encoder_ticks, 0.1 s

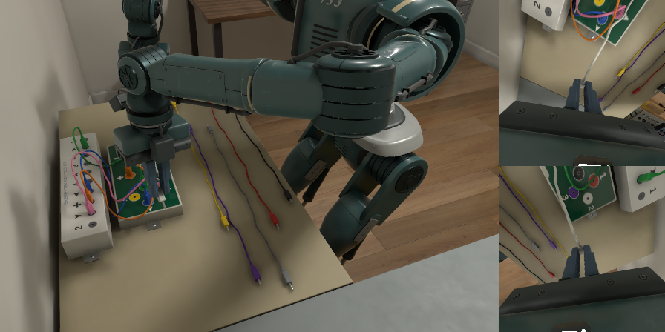R joints 105 40 -108 105 -88 82 -13, 465 -177 143, 8 -9 -99, 97 -22 10, 10. L joints 107 38 -108 94 -84 83 -22, 507 201 163, 7 9 -99, -96 -25 -9, 10. Torso joints 368. Base. Camera 540 736 634, -27 -72 -64, -94 35 -1
3241,2498,822,3241,1052,2979,1896,10,3261,2483,814,3118,1092,2994,1801,10,368,0,0,2048

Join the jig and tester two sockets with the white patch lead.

3228,2536,856,3243,1064,2919,1900,0,3242,2493,852,3073,1118,2942,1780,0,368,0,0,2048
